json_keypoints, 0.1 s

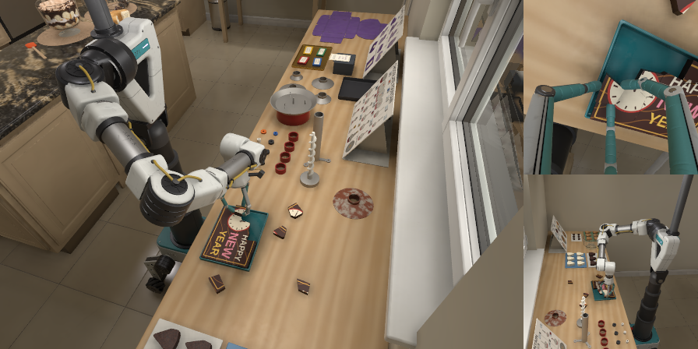R 349 -86 35, -1 -8 -100, -12 -99 8, 35, tips 0 -22 199, 21 12 199, -21 12 199. Base. Camera 704 -763 1002, -25 65 -72, 95 31 -5
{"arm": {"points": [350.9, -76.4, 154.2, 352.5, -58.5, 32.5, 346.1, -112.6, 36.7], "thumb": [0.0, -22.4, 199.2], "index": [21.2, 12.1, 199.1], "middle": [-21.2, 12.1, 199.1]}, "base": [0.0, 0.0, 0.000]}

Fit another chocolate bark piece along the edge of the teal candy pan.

{"arm": {"points": [352.4, -69.1, 149.6, 351.5, -65.4, 28.1, 346.9, -104.4, 33.4], "thumb": [0.0, -18.4, 197.8], "index": [14.5, 8.2, 197.3], "middle": [-14.1, 8.2, 197.2]}, "base": [0.1, 0.1, 0.000]}
